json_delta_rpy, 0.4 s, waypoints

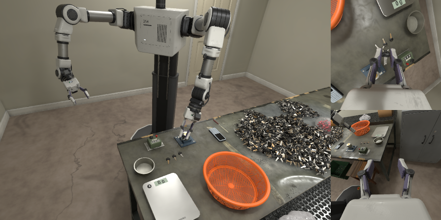R 628 -221 230, 43 83 -36, 85 -50 -14, 62. L 594 347 141, 43 -15 -89, 22 -94 27, 21. Camera 1281 459 727, -80 -25 -54, -33 94 5

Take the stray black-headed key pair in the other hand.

{"right": {"position": {"x": -4.6, "y": 102.0, "z": 16.4}, "rotation": {"roll": 0.9, "pitch": 23.7, "yaw": -3.8}, "grip": 0.51}, "left": {"position": {"x": 18.6, "y": -88.7, "z": 44.9}, "rotation": {"roll": -8.0, "pitch": 0.2, "yaw": 8.3}, "grip": 0.00}}
